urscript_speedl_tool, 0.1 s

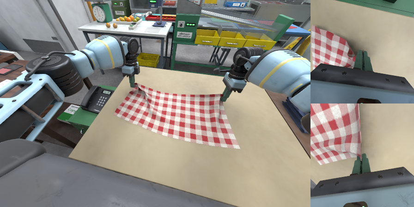R 360 400 370, -4 98 -19, 21 19 96, 2. L -135 401 482, -5 98 -18, 23 19 95, 3. Base. Camera 444, 0 77 64, 100 0 0

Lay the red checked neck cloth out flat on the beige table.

speedl(in_tool([-0.010, 0.034, 0.035, 0.08, -0.03, 0.00]), a=5) # right
rq_move(251) # right
speedl(in_tool([0.008, 0.030, 0.034, 0.11, 0.05, -0.02]), a=5) # left
rq_move(255) # left
set_base([0.000, 0.000, 0.00])
